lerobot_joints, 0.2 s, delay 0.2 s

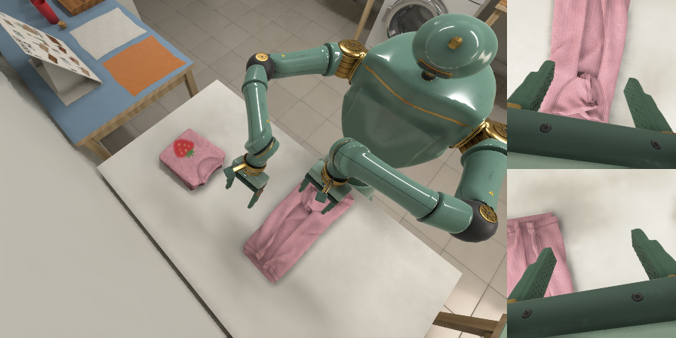R joints 110 36 -94 86 -131 86 26, 668 -191 201, 50 2 -87, 5 -100 0, 87. L joints 114 11 -86 89 -130 112 38, 532 -11 242, 28 -3 -96, -6 -100 1, 80. Torso joints 252. Base. Camera 807 30 948, -28 -31 -91, -70 71 -2
{"right_j1.pos": 110.2, "right_j2.pos": 35.6, "right_j3.pos": -93.6, "right_j4.pos": 86.3, "right_j5.pos": -130.9, "right_j6.pos": 85.9, "right_j7.pos": 26.0, "right_grip.pos": 79, "left_j1.pos": 114.4, "left_j2.pos": 10.7, "left_j3.pos": -85.6, "left_j4.pos": 89.4, "left_j5.pos": -130.0, "left_j6.pos": 112.5, "left_j7.pos": 38.4, "left_grip.pos": 73, "t1.pos": 251.9, "forward.pos": 0.0, "left.pos": 0.0, "turn_left.pos": 0.0}

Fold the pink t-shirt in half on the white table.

{"right_j1.pos": 106.3, "right_j2.pos": 29.9, "right_j3.pos": -92.9, "right_j4.pos": 78.9, "right_j5.pos": -129.2, "right_j6.pos": 81.0, "right_j7.pos": 21.1, "right_grip.pos": 64, "left_j1.pos": 108.6, "left_j2.pos": 14.5, "left_j3.pos": -87.4, "left_j4.pos": 83.8, "left_j5.pos": -132.5, "left_j6.pos": 101.2, "left_j7.pos": 29.9, "left_grip.pos": 59, "t1.pos": 251.9, "forward.pos": 0.0, "left.pos": 0.0, "turn_left.pos": 0.0}
